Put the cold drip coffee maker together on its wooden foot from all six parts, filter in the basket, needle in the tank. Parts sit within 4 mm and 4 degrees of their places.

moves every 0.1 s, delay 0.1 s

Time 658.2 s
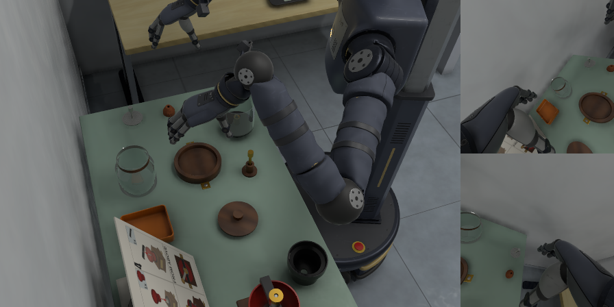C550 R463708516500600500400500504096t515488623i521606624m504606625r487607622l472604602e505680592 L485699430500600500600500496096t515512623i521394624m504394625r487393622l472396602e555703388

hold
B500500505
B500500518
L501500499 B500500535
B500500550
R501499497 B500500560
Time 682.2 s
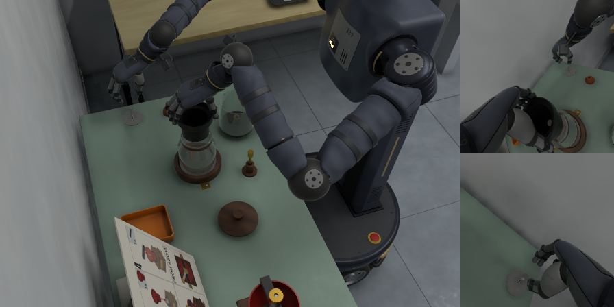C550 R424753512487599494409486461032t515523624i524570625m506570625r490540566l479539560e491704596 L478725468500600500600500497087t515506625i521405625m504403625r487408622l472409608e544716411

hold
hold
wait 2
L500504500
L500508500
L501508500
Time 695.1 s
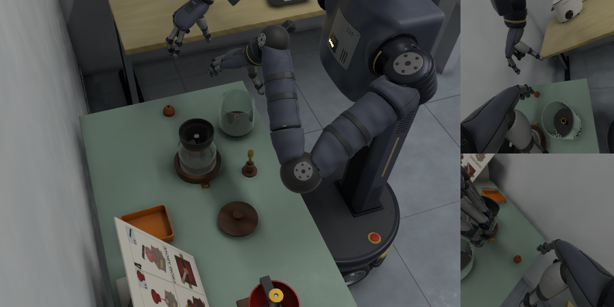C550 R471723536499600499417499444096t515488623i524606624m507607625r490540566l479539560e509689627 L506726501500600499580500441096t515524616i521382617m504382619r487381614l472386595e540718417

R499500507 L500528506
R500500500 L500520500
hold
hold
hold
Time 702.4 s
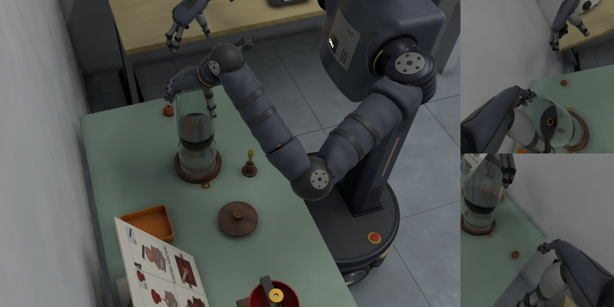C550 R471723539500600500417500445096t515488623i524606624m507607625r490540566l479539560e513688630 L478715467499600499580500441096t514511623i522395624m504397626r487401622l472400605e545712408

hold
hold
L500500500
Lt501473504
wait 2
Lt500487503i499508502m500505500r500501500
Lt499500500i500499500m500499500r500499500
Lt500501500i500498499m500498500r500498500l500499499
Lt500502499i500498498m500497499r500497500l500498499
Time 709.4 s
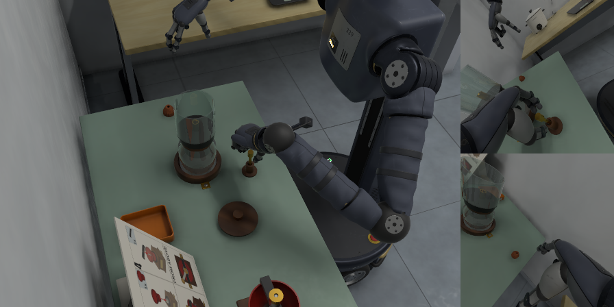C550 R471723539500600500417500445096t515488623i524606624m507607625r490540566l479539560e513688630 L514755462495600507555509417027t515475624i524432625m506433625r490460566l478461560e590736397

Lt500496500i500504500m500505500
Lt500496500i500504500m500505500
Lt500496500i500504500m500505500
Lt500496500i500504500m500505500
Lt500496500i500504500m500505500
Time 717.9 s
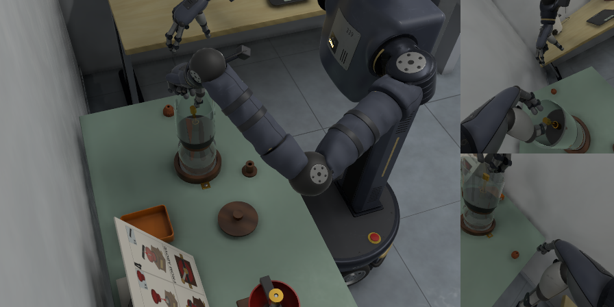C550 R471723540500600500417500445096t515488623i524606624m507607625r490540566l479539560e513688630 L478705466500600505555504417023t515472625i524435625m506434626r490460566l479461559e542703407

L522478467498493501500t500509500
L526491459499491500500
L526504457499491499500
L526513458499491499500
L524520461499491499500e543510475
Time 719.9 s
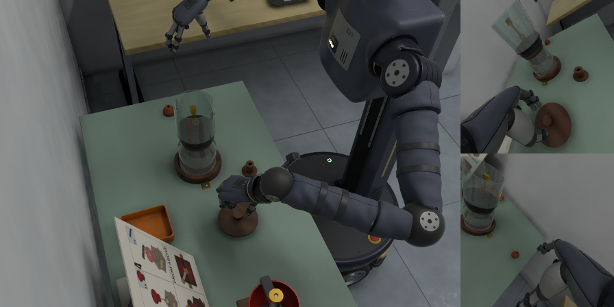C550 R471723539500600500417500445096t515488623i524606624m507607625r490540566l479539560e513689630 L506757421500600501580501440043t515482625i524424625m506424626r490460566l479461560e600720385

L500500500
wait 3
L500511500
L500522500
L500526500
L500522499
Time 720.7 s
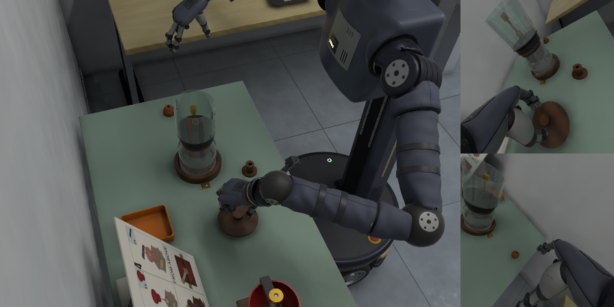C550 R471723539500600500417500445096t515488623i524606624m507607625r490540566l479539560e513689630 L506763421500600501580501440043t515482625i524424625m506424626r490460566l479461560e601722387

L500512500
L500504501
hold
Lt500494500i500504500m500505500
Lt500486500i500512500m500513500
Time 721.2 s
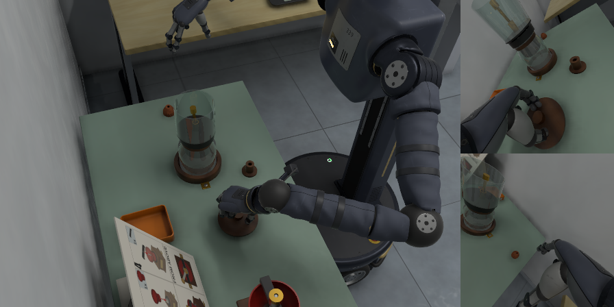C550 R471723539500600500417500445096t515488623i524606624m507607625r490540566l479539560e513689630 L506768421500600500580501440043t515482625i524424625m506424626r490460566l479461560e601723387

Lm500513500
Lt500488499i499512500m500513499
Lt500499499i499500500m500501499
Lt501494498i499500499m500502498r500500498l500500498
Lt501489496i499501498m499503497r500500497
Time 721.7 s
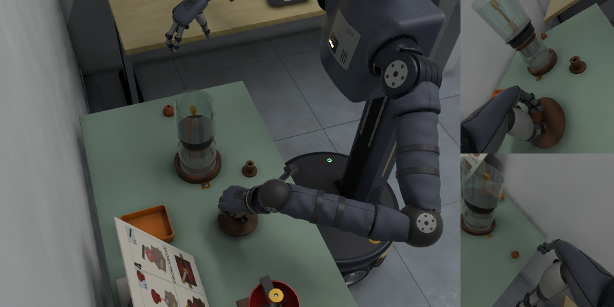C550 R471723539500600500417500445096t515488623i524606624m507607625r490540566l479539560e513689630 L506768421500600500580501440021t515472625i524436626m507435626r490460566l479461560e601723387

Lt501492498i500502499l501500497
Lt500492498i500504499m500506498r500500497
Li500505499r500500497l501499498
Lr500500497l501500498
Lr500500497l500500498
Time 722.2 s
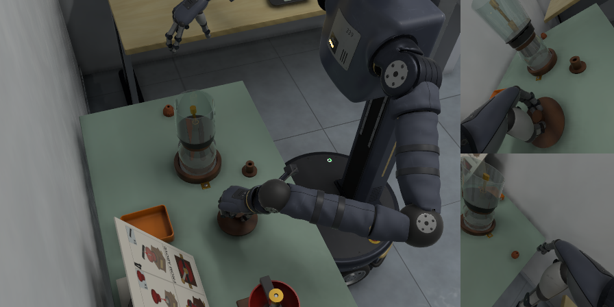C550 R471723539500600500417500445096t515488623i524606624m507607625r490540566l479539560e513689630 L506768421500600500580501440019t515470624i524436625m506435625r490460561l479460556e601723387

hold
L501498500i499503500r500499497l500500498
L500490500
L500479500
L499468501r499499498l500499498
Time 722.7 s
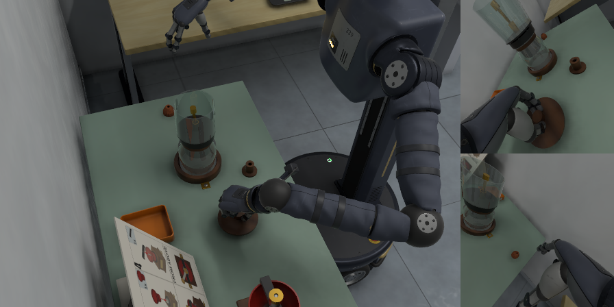C550 R471723539500600500417500445096t515488623i524606624m507607625r490540566l479539560e513689630 L506765421500600500580501440019t515470624i524436625m507435625r491459558l479460553e601722386

L498459503
L496453505t500489497i499504498m499506498r499499499
L495450508500500499500t500488497i499505498m499507498r500498499l500499499
L493449510t500487496
L492448511
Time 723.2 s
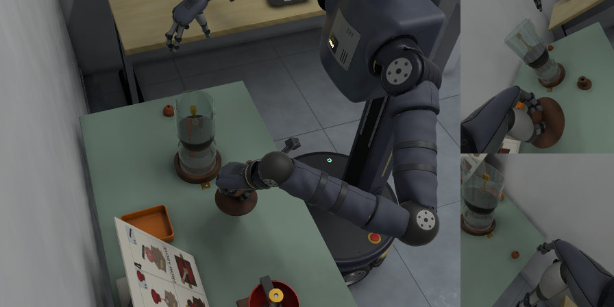C550 R471723539500600500417500445096t515488623i524606624m507607625r490540566l479539560e513689630 L504741424500600500580500440019t515470624i523436625m506435625r490457556l478459551e592716385

L492449511i500505499m500508497
L492449511
L492449511
L491449512
L489451516
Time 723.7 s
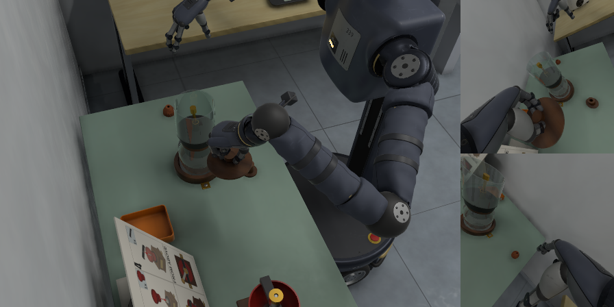C550 R471723539500600500417500445096t515488623i524606624m507607625r490540566l479539560e513689630 L500715429500600500580500440018t515469624i524436625m506435626r490457556l478459551e578710386

L485455521
L480463528
L475472534
L471483539
L470491541
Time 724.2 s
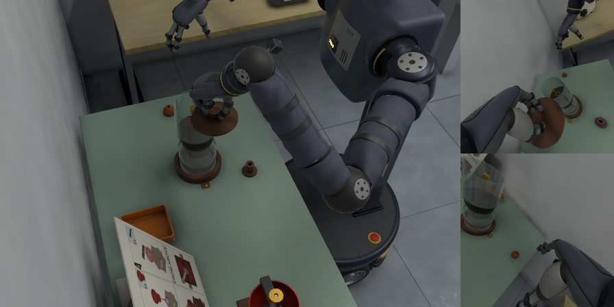C550 R471723539500600500417500445096t515488623i524606624m507607625r490540566l479539560e513689630 L489692445501600500580500440018t515469624i524436625m506435626r490457556l478459551e551697397

L470497542
L471502541
L477515532
L485528520e495512508
L494531508
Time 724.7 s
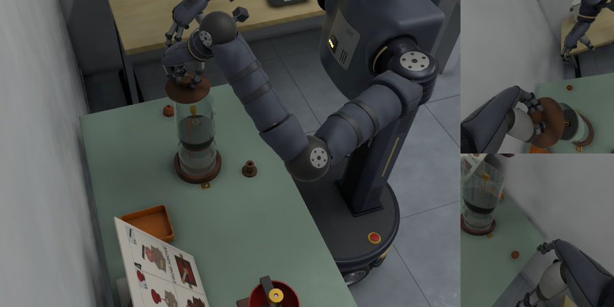C550 R471723540500600500417500445096t515488623i524606624m507607625r490540566l479539560e513689630 L474695465501600500580499440018t515469624i524436625m506435626r490457556l478459551e539696409

L499524501
L501513500
L500504500
L500500500
hold
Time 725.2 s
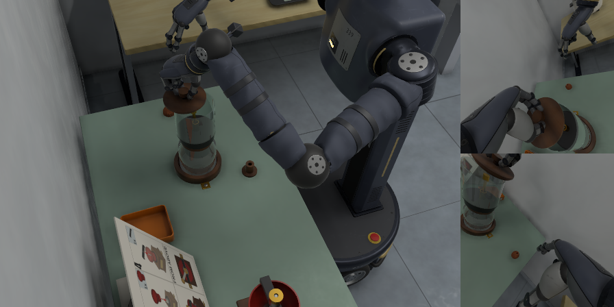C550 R471723539500600500417500445096t515488623i524606624m507607625r490540566l479539560e513688630 L473704466500600500580500440018t515469624i524436625m506435626r490457556l478459551e541700408

hold
Lt500489497i499505498
hold
hold
L508502501500500501500
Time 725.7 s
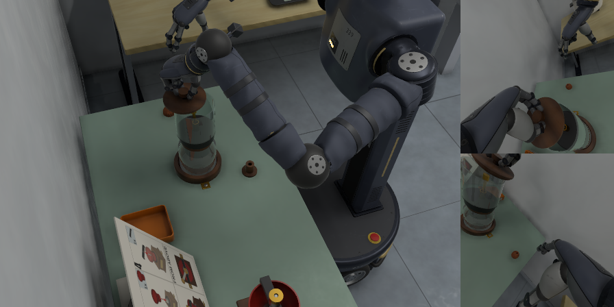C550 R471723539500600500417500445096t515488623i524606624m507607625r490540566l479539560e513689630 L473704466500600500580500440018t514469624i524437624m506435625r490457556l478459551e541700408

L515505502501500501500
L514505501
L509505501501500500500
L504505501
L500505500
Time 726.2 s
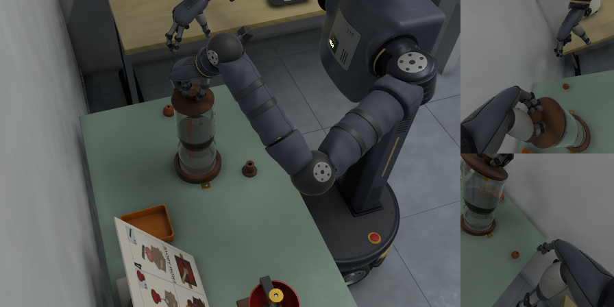C550 R471723539500600500417500445096t515488623i524606624m507607625r490540566l479539560e513689630 L478706467499600501580502440018t514469624i524437624m506435625r490457556l478459551e544703405

L500505500
L500505500
L500503500
hold
hold
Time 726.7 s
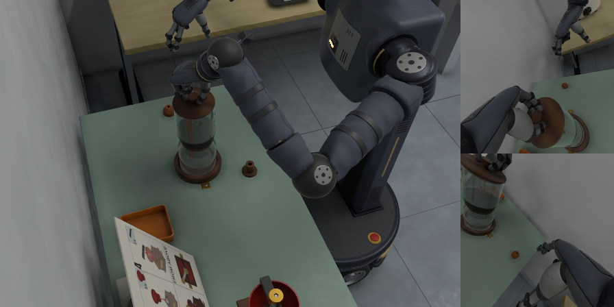C550 R471723539500600500417500445096t515488623i524606624m507607625r490540566l479539560e513689630 L478709467499600502580502440018t514469624i524437624m506435625r490457556l478459551e545705405

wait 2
Lt500494499i499502500m500504499
Lt501500500i500501500m500501500
Lt500501500i500499500m500498500
Lt500502500i500497500m500497500
Lt500503500i500496500m500496500
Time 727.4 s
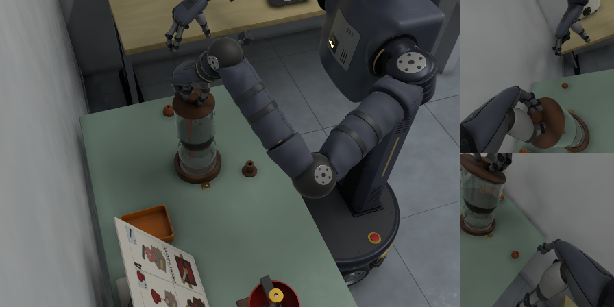C550 R471723539500600500417500445096t515488623i524606624m507607625r490540566l479539560e513689630 L478709467499600502580502440022t515472624i524435625m506433626r490457556l478459551e545705405

Lt500505500i500494500m500495500r500501502l500501501
Lt500505500i500496501r500504504l501502505
Lr500501505l500501504
Li500499500r500501503l500501503
Lr500499505l500501504
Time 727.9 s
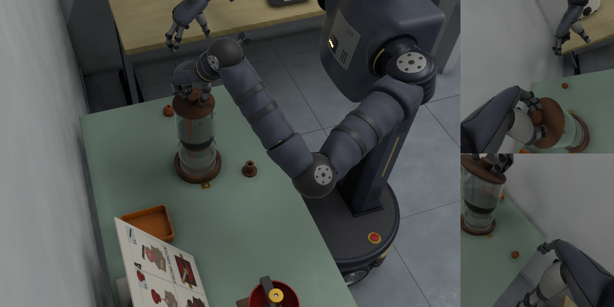C550 R471723539500600500417500445096t515488623i524606624m507607625r490540566l479539560e513689630 L478709467499600502580502440033t514477624i524429626m506428626r490459560l478460555e545705405

L501494500m501500500l501501504
L501482500l501500504
L504471498r500500502
L510465494
L522471488499500500500t501509500i500491500m500492499r500501501
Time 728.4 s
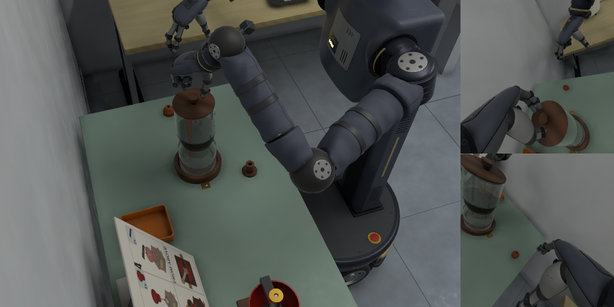C550 R471723540500600500417500445096t515488623i524606624m507607625r490540566l479539560e513689630 L480697466499600502580502440033t514477624i524429625m507428626r490459565l479461560e543699405

L536484480t501517500i500483500m500484499r500501501
L543495475t500521500i500479500m500480500
L544500474500500499500t500515500
L539502478
L530502484
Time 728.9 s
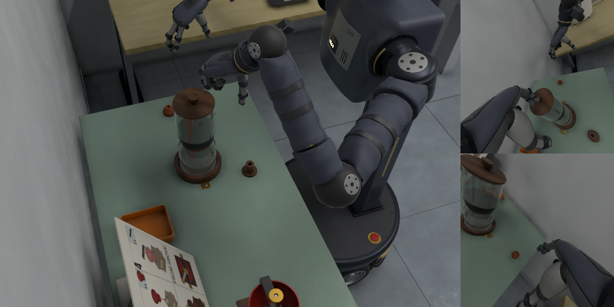C550 R471723539500600500417500445096t515488623i524606624m507607625r490540566l479539560e513689630 L502693454499600501580501440077t515499624i524407625m507407626r490460566l479461560e557699393

L518501490499500499500
L507501496
L501500499500500499500
L500500500
hold
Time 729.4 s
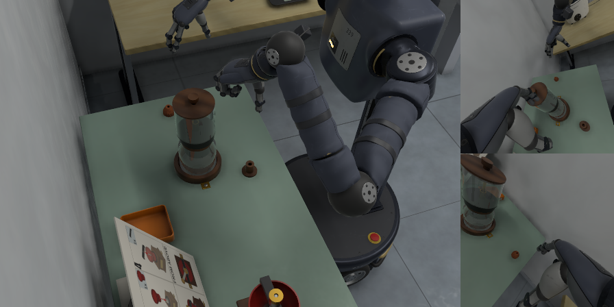C550 R471723539500600500417500445096t515488623i524606624m507607625r490540566l479539560e513689630 L506694451500600500580500441078t515500624i524407625m507407626r490460566l479461560e561700391

hold
hold
hold
hold
hold
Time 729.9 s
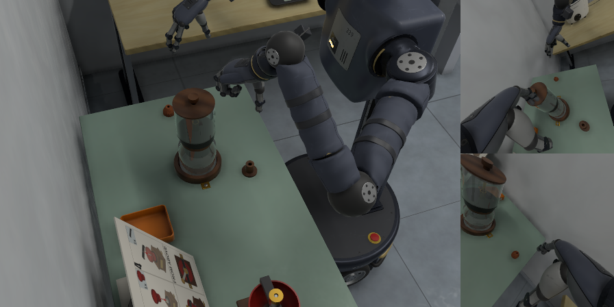C550 R471723539500600500417500445096t515488623i524606624m507607625r490540566l479539560e513689630 L507694451500600500580500441078t515500624i524407625m507407626r490460566l479461560e561700391

hold
hold
hold
hold
hold
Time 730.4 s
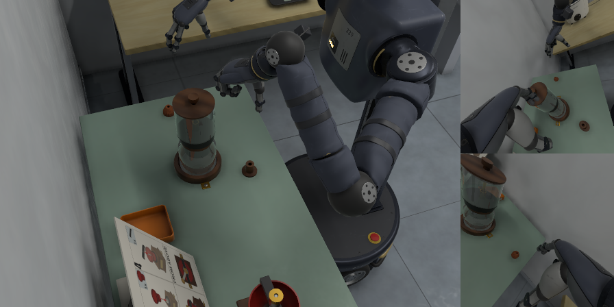C550 R471723539500600500417500445096t515488623i524606624m507607625r490540566l479539560e513689630 L507694451500600500580500441078t515500624i524407625m507407626r490460566l479461560e561700391

done
